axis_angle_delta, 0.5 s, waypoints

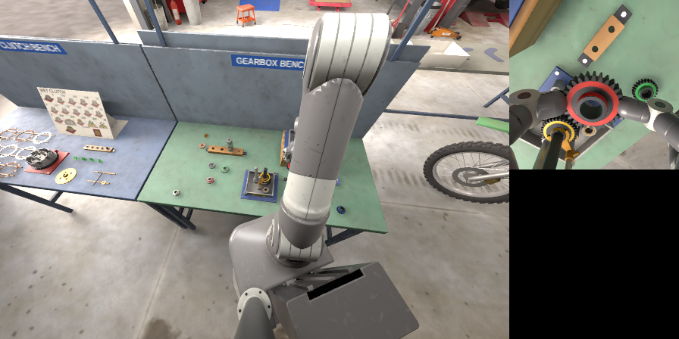R 398 -211 155, 0 0 -100, -98 -18 0, 47, tips 0 -38 161, 30 95 176, 0 32 160, -30 96 176. Base. Head -19 58. Camera 6 134 892, 51 -17 -84, -33 -95 0

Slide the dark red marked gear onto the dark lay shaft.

position: 3.4 13.8 2.3; rotation: 0.09 0.05 0.99 3.1; gripper: 3.2; thumb: 0.0 1.7 -0.8; index: 0.0 0.0 0.0; middle: 0.0 -2.1 -0.9; ring: 0.0 -0.1 0.0
base: 0.0 0.0 0.0
head: 0.1 0.0
